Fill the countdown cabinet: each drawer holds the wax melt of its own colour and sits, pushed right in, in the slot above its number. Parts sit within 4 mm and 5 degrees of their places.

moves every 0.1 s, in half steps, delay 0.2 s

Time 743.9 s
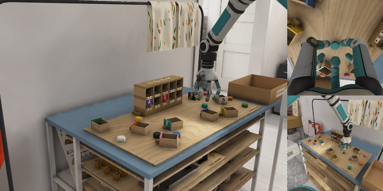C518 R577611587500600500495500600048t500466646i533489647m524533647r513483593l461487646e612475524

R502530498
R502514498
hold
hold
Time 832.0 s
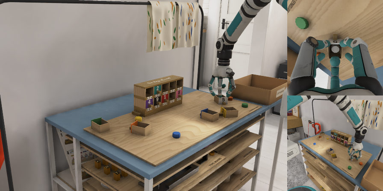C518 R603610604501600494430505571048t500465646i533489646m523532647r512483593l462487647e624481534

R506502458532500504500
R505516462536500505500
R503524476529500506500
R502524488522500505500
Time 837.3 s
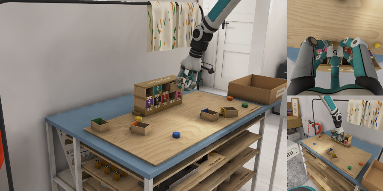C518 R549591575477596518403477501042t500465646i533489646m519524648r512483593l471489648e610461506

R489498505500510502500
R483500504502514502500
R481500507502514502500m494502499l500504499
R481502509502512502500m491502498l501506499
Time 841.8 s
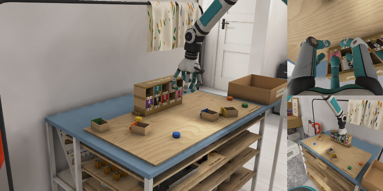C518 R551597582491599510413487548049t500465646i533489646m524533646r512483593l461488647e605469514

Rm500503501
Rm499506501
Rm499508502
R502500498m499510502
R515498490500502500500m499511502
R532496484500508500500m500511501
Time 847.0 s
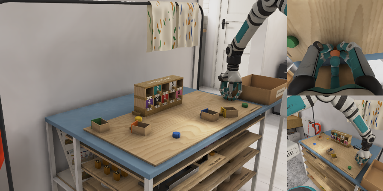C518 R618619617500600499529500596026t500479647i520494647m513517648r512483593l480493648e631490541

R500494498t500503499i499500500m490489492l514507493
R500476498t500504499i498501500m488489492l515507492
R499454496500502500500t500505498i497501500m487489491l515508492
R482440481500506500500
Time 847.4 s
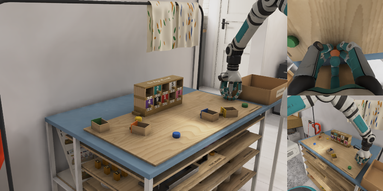C518 R618618617500600499529501596026t500479647i520493647m513516648r512483593l481493648e631490541

R459438462500510500500
R431458440500518500500
R413482424500524500500
R404492416500526502500
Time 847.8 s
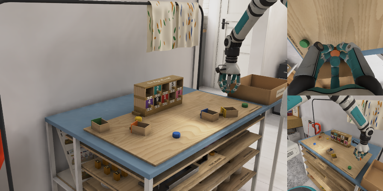C518 R609606610500600500537500593025t500481647i519494647m512517648r512483593l480494648e628479533

R403492414500526502500
R405492414498526502500
R405494414498526502500
R405494414500526502500
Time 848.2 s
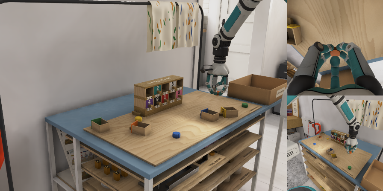C518 R591605594500600500553500585025t500481647i519494647m512517648r512483593l480494648e620473526

R404492416500526502500
R404492416500528502500
R404494416499528504500
R407494415497526504500
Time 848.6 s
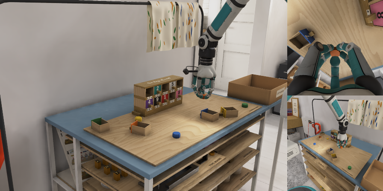C518 R570604575499600500569501573025t500481647i519494647m512517648r512483593l480494648e611468517

R407494415498526502500
R404492416500526502500
R404492416500526502500
R404492416500526502500
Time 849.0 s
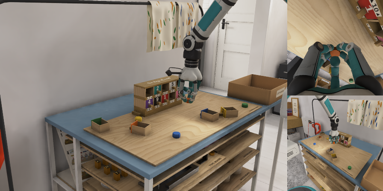C518 R546603554498600500583502555025t500481647i519494647m512517648r512483593l480494648e599467506

R406494417500526502500
R406494417499526504500
R406494417499528504500
R404494418500528502500
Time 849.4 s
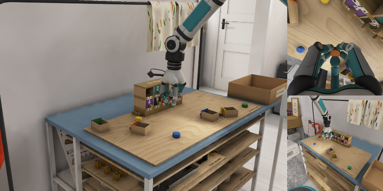C518 R525602536497600501593502538025t500481647i519494647m512517648r512483593l480494648e590468496

R406494419500526502500
R415494424500524502500
R428494434500520502500
R446494452500516502500
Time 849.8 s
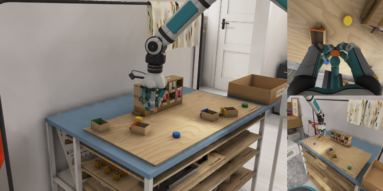C518 R507601520497600502598503521025t500481647i519494647m512517648r512483593l480494648e583472490

R464496469500510502500
R484496486
hold
R502496500500500502500
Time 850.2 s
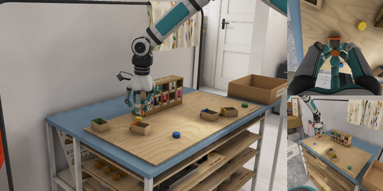C518 R496601510496600503599503511025t500481647i519494647m512517648r512483593l480494648e577477484

hold
R502502500
R504520501
R506538501
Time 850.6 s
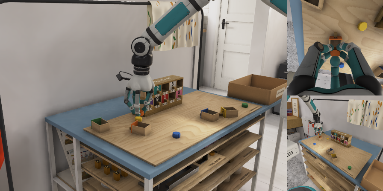C518 R496600510496600503599504511025t500481647i519494647m512517648r512483593l480494648e577477484

R506544501
R504538503
R502520500
R502506500
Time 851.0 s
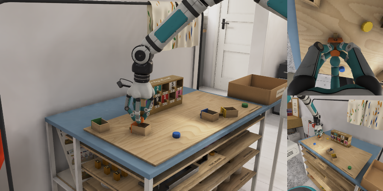C518 R496608510496600503599504511025t500481647i519494647m512517648r512483593l480494648e575480485

hold
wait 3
R504498501
R506498503
hold
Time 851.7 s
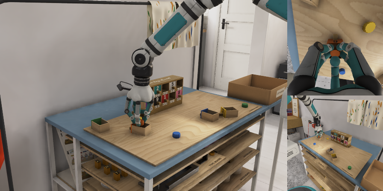C518 R496610510496600503599504511025t500481647i519494647m512517648r512483593l480494648e573482485

hold
hold
Rt500489497i507498499m505506499l493498499
hold
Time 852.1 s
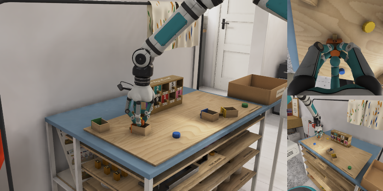C518 R496611510496600503599504511025t500481647i519494647m512517648r512483593l480494648e574482486

Rt500489497i507498499m504506499l493498499
Rt500489501i510497500m505507499l492497499
Rt500494503i508497501m506508500l491497500
Rm507509501l490496500
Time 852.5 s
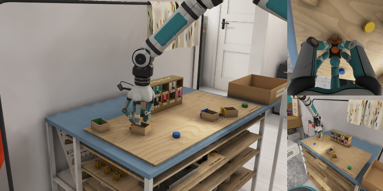C518 R496611510496600503599504511039t500467644i527491646m517523646r512483593l473492647e574482486

Rt500501501m505507501l491497500
Rt500501501i501500500l494498500
hold
hold
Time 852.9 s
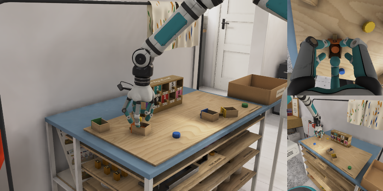C518 R496611510496600503599504511048t500465646i532489647m523532647r512483593l462488646e574482486

R496478497498502502500
R485462492495506505500
R461462479488514513500
R438474463479522517500
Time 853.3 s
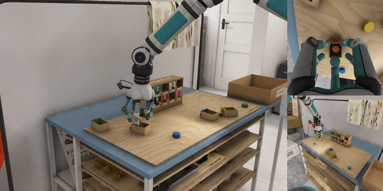C518 R495606510494600501599506509048t500465647i533489647m524533647r512483593l461488647e575480485

R427480458477526521500
R431482460481526522500
R448486469485520518500
R466490479490512515500
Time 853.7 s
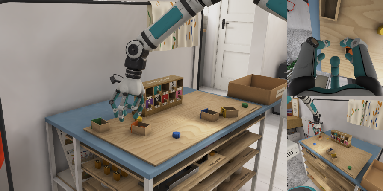C518 R481602502481598490598518492049t500465647i533489647m524533647r512483593l461488647e573482485

R485494492495506507500
R496496497497502504500
hold
hold
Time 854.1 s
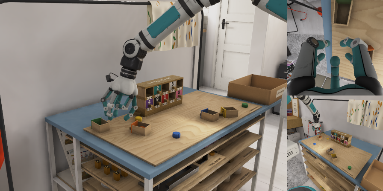C518 R474601498473595486595524482049t500465647i533489647m524533647r512483593l461488647e572483484

Rm507510500
Rm511515502
Rm511515502
Rm511515500
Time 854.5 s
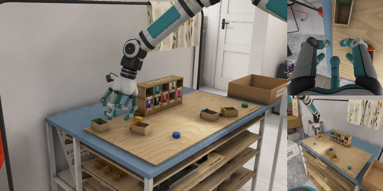C518 R474601498472595486595525482052t500465647i533489647m527537647r512483593l461488647e572483484

Rm511515499
Rm511515498
Rm511515496
Rm511515495
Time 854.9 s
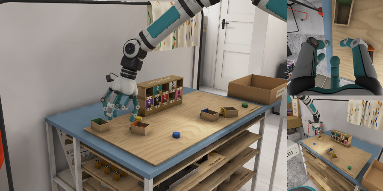C518 R474601498472595486595525482068t500465647i533489647m541557648r512483593l461488647e572483484

Rm511515494
Rm510514493
Rm508511494
Rm506509495
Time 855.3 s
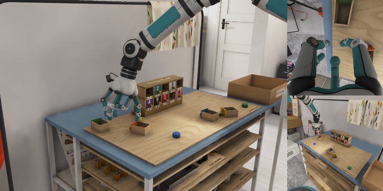C518 R474601498472595486595525482085t500465647i533489647m556577641r512483593l461488647e572483484

Rm504506497
Rm504505497
Rm504505497
Rm503504497
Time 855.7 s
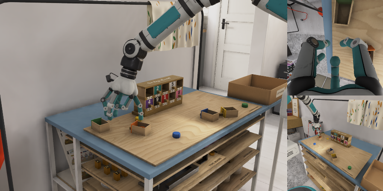C518 R474601498472595486595525482092t500465647i533489647m562586637r512483593l461488647e572483484

hold
R504500501
R504512501
R504526501
R502532500
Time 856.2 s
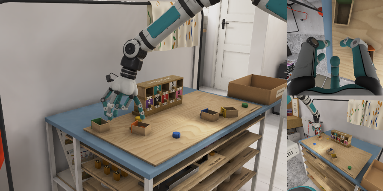C518 R474601498472595486595525482096t500465647i533489647m566590633r512483593l461488647e572483484

R502528500
R502520500
R502514500
R502506500
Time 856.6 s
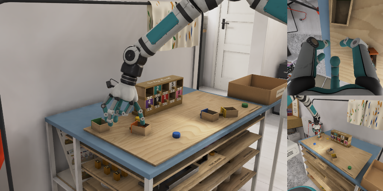C518 R475608498473595486595525482096t500465647i533489647m566590633r512483593l461488647e570487484

hold
hold
R502500500m500500501
hold
hold
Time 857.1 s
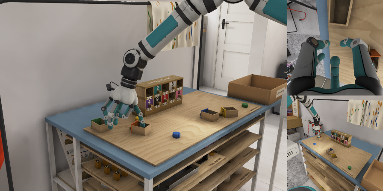C518 R475610498472595486595525482096t500465647i533489647m566591633r512483593l461488647e570487485

Rm499499501
Rm499498501
Rm500500499
hold
R500498500m500499500
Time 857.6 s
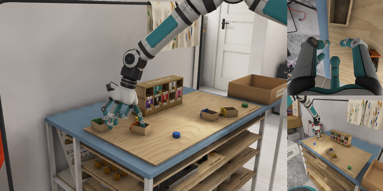C518 R475610498473595486595525482096t500465647i533489647m566591634r512483593l461488647e570488484

R498498500m500499500
R498498500
hold
R502492500m499499502
R502484500m499498503
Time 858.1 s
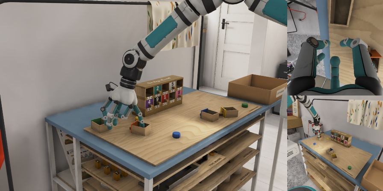C518 R474610498473595486595525482097t500465647i533489647m566591632r512483593l461488647e569488484

R502470500m499499502
R502462500
R502462502m500501499
R502470502
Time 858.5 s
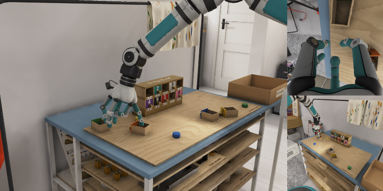C518 R474607497472595486595525482096t500465647i533489647m566590634r512483593l461488647e570486484

R502482500
hold
hold
hold
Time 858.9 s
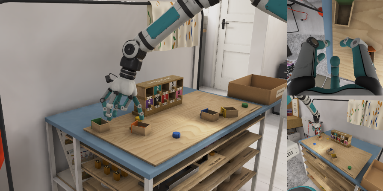C518 R474601498472595486595525482096t500465647i533489647m566591634r512483593l461488647e572483484

Rm492489509
Rm490486510
Rm490486510
Rm489485508
Rm489485507
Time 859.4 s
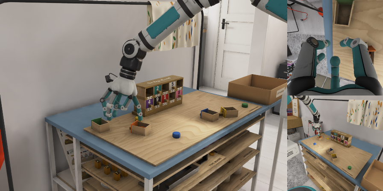C518 R474601498472595486595525482088t500465647i533489647m558580642r512483593l461488647e572483484

Rm489485506
Rm489485504
Rm489484503
Rm489484502
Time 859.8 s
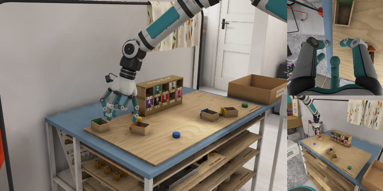C518 R474601498472595486595525482075t500465647i533489647m547565649r512483593l461488647e572483484

Rm491487501
Rm493491499
Rm495494499
Rm496495498
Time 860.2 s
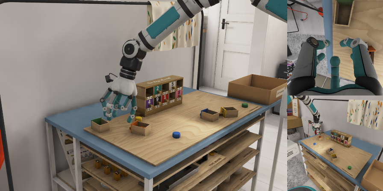C518 R474601498472595486595525482060t500465647i533489647m534547652r512483593l461488647e572483484

Rm497495498
Rm497495498
Rm497495498
Rm497496497
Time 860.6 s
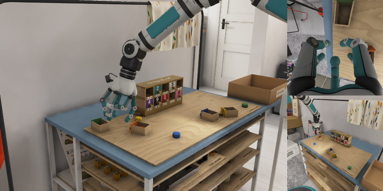C518 R474601498472595486595525482053t500465647i533489647m528538650r512483593l461488647e572483484

R504498503m497497498
R515500508503496494500
R530502516506490489500
R549504529510484483500
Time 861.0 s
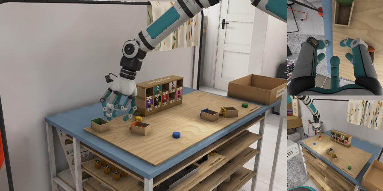C518 R474601498473595486595525483049t500465647i533489647m524534647r512483593l461488647e572483484

R566508537513478478500
R571508540515476476500
R568510537517476478500
R553506527514482484500
